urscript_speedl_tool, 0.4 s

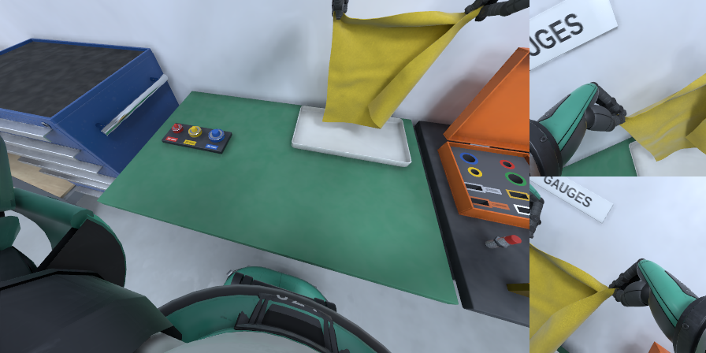R 410 124 457, -13 69 71, -1 -72 69, 0, tips 15 47 123, 25 53 126, 5 37 120, -10 43 56, -22 42 51. L 162 128 527, 37 91 20, -27 31 -91, 0, tips 15 -40 125, 23 -48 125, 5 -47 126, -10 -43 56, -22 -42 51. Base. Head 16 49. Camera 466, -3 83 55, 100 4 0

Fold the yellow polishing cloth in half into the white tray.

speedl(in_tool([-0.032, 0.049, 0.052, -0.44, 0.24, -0.25]), a=5) # right
rq_move(255) # right
set_thumb([0.000, 0.000, 0.000]) # right
set_index([0.000, 0.000, 0.000]) # right
set_middle([0.000, 0.000, 0.000]) # right
set_ring([0.000, 0.000, 0.000]) # right
set_little([0.000, 0.000, 0.000]) # right
speedl(in_tool([-0.009, -0.071, 0.026, 0.03, 0.01, 0.01]), a=5) # left
rq_move(254) # left
set_thumb([0.000, 0.000, 0.000]) # left
set_index([0.000, 0.000, 0.000]) # left
set_middle([0.000, 0.000, 0.000]) # left
set_ring([0.000, 0.000, 0.000]) # left
set_little([0.000, 0.000, 0.000]) # left
set_base([0.000, 0.000, 0.000])
set_head([0.00, 0.00])
